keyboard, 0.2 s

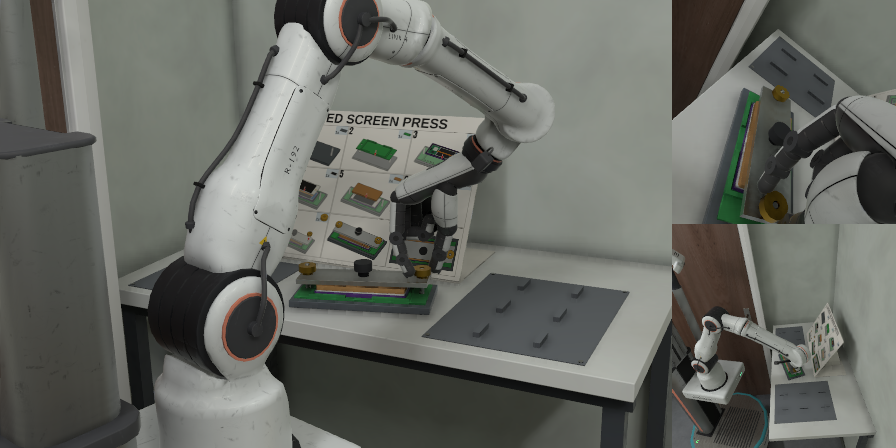R 124 453 1337, -5 100 3, -88 -6 47, 0, tips 3 51 177, 41 81 178, 9 63 98, -14 58 88, -31 57 79. Base. Camera 519, -1 27 96, 100 3 0

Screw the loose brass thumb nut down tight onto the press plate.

> thumb 6 8 -2 index -5 -8 -3
